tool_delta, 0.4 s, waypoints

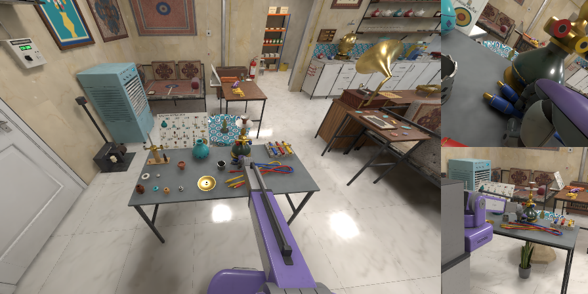R 142 856 781, -12 98 15, 11 -14 98, 5, tips 18 30 104, 18 65 105, 6 36 87, -9 31 79, -18 32 70. Base. Camera 858, 0 65 76, 100 0 0

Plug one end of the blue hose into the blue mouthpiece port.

R500500500500500500495t500505500i501491499m500500500r500501499l500500501 B500500500
